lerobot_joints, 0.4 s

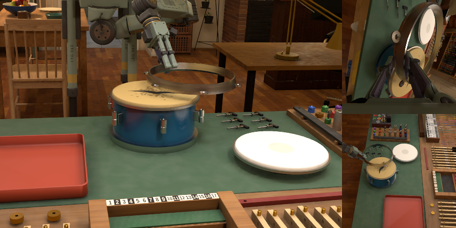R joints -77 104 73 117 -72 -80 24, 771 171 181, 63 24 -74, 69 27 67, 25. Torso joints 607. Base. Camera 2280 -143 554, -92 20 -33, 20 98 4
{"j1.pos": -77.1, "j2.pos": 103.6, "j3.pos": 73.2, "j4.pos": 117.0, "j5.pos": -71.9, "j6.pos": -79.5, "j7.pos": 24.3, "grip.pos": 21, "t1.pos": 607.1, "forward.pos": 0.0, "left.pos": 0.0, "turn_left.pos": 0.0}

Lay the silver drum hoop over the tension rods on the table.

{"j1.pos": -89.4, "j2.pos": 99.4, "j3.pos": 71.6, "j4.pos": 116.0, "j5.pos": -72.8, "j6.pos": -74.6, "j7.pos": 36.9, "grip.pos": 0, "t1.pos": 607.1, "forward.pos": 0.2, "left.pos": 0.1, "turn_left.pos": 0.0}
